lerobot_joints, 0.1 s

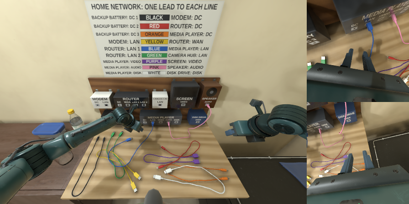R joints 40 84 -42 130 63 -70 47, 424 -343 217, 50 0 -87, 0 -100 0, 30. L joints 54 30 -66 88 50 -64 19, 569 88 86, 41 -28 -87, -56 -83 0, 29. Torso joints 492. Base. Head 0 34. Camera 118 0 588, 83 0 -56, 0 -100 0
{"right_j1.pos": 39.9, "right_j2.pos": 84.1, "right_j3.pos": -42.2, "right_j4.pos": 130.1, "right_j5.pos": 63.4, "right_j6.pos": -70.1, "right_j7.pos": 47.4, "right_grip.pos": 27, "left_j1.pos": 54.2, "left_j2.pos": 30.1, "left_j3.pos": -65.7, "left_j4.pos": 88.4, "left_j5.pos": 50.3, "left_j6.pos": -64.2, "left_j7.pos": 18.7, "left_grip.pos": 26, "t1.pos": 491.8, "forward.pos": 0.0, "left.pos": 0.0, "turn_left.pos": 0.0, "pan.pos": 0.1, "tilt.pos": 34.3}

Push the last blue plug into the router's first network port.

{"right_j1.pos": 39.9, "right_j2.pos": 84.1, "right_j3.pos": -42.2, "right_j4.pos": 130.1, "right_j5.pos": 63.4, "right_j6.pos": -70.1, "right_j7.pos": 47.4, "right_grip.pos": 27, "left_j1.pos": 53.9, "left_j2.pos": 34.7, "left_j3.pos": -65.0, "left_j4.pos": 88.1, "left_j5.pos": 59.7, "left_j6.pos": -60.8, "left_j7.pos": 3.5, "left_grip.pos": 26, "t1.pos": 491.8, "forward.pos": 0.0, "left.pos": 0.0, "turn_left.pos": 0.0, "pan.pos": 0.1, "tilt.pos": 34.2}
